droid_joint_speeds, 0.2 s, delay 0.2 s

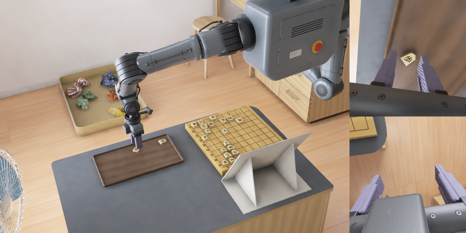R joints -13 -1 -12 130 27 -102 -104, 376 -168 194, 25 21 -95, 97 -3 25, 94. L joints 62 76 -108 89 -45 -6 -165, 330 524 45, 0 0 -100, -100 -4 0, 39. Torso joints 554. Base. Camera -1150 994 1305, 74 -33 -59, -45 -89 -7

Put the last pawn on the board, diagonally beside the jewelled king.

[0.00, 0.00, 0.00, -0.01, 0.00, 0.01, 0.00, 0.00, 0.11, -0.15, -0.35, -0.14, 0.24, 0.07, 0.06, 0.58, 0.001, 0.000, 0.000, 0.00]
